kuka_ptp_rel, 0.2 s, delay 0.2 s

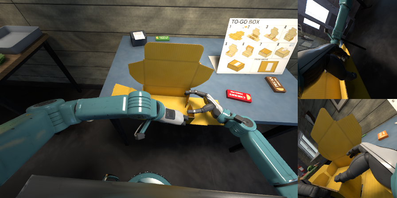R joints 7 35 -14 97 126 -38 -14, 467 -154 885, 1 99 -12, 99 1 11, 83, tips 18 -2 125, 21 96 126, 3 96 125. L joints 59 20 -78 117 41 -60 -6, 375 -75 862, 31 -8 -95, 2 100 -8, 56, tips 15 -12 125, 21 -82 125, 4 -83 126. Torso joints 280. Base. Head 4 54. Camera 151 5 1325, 59 4 -81, 7 -100 0

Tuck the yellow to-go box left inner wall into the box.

R: PTP_REL {A1 0.15, A2 -0.40, A3 0.23, A4 -0.32, A5 0.08, A6 -0.36, A7 -0.66}
R: GRIP(82.7)
R: SET_thumb({thumb_x -1.0, thumb_y -0.4, thumb_z -0.4})
L: PTP_REL {A1 0.05, A2 0.23, A3 0.27, A4 2.39, A5 -0.46, A6 -1.79, A7 1.42}
L: GRIP(56.8)
L: SET_middle({middle_x 1.2, middle_y 0.7, middle_z -1.1})
